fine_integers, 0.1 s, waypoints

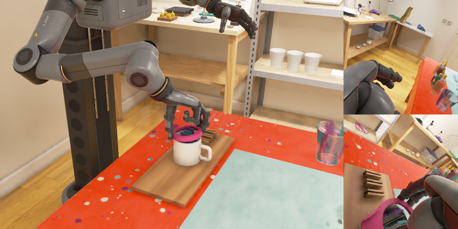R 491 -340 102, 14 -1 -99, 64 77 8, 76, tips 17 2 125, 28 93 125, 6 94 125, -14 43 57. L 482 107 282, 47 -69 -56, -81 -58 4, 96, tips 17 13 122, 29 -106 123, 6 -107 125, -18 -107 121. Base. Camera 853 -1152 587, -40 80 -44, 89 45 1
49093,-33951,10235,10278,28280,603,7559,1663,181,12460,2781,9335,12536,560,9444,12490,-1357,4303,5675,48177,10722,28241,21730,-10900,11302,9600,1684,1262,12196,2906,-10596,12350,560,-10688,12460,-1799,-10703,12099,0,0,0

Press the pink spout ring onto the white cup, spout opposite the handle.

49476,-34075,9753,10314,28355,604,6103,1769,2281,12467,2689,8113,12621,560,8421,12485,-1349,4312,5677,48170,10734,28250,21727,-10900,11308,9600,1683,1261,12197,2905,-10594,12350,560,-10685,12460,-1800,-10705,12098,3,0,-4
